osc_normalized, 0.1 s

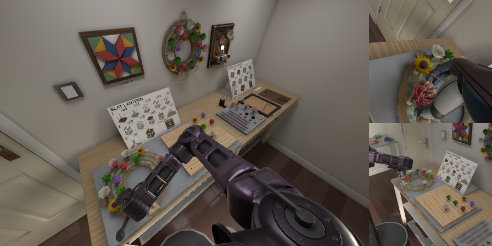R 345 113 100, 0 0 -100, 82 58 0, 47, tips 13 9 105, 20 69 106, 5 68 105, -8 35 49, -18 35 44. Base. Head -26 44. Camera 125 -37 710, 65 -31 -70, -44 -90 0

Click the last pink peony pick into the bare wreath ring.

[-0.001, -0.001, -0.007, 0.000, 0.000, 0.000, 0.21, -0.001, 0.006, -0.002, 0.000, 0.000, 0.000, 0.000, 0.000, 0.000, 0.000, 0.000, 0.000, 0.000, 0.000, 0.000, 0.000, 0.000, 0.000, 0.000, 0.000]
